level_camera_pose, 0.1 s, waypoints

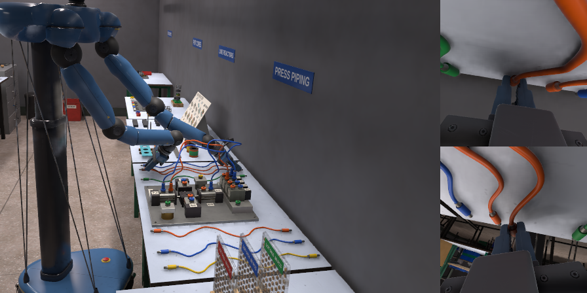R -314 723 1952, -61 77 18, 21 38 -90, 12. L 144 740 2072, 75 64 17, -23 0 97, 12. Base. Camera 1559, 2 29 96, 100 -7 0
R421681738439577518521538410012 L536685768575564517477500597012 B500500500

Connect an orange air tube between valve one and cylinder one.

R422680738440577520523541412000 L536683768575564517477500597000
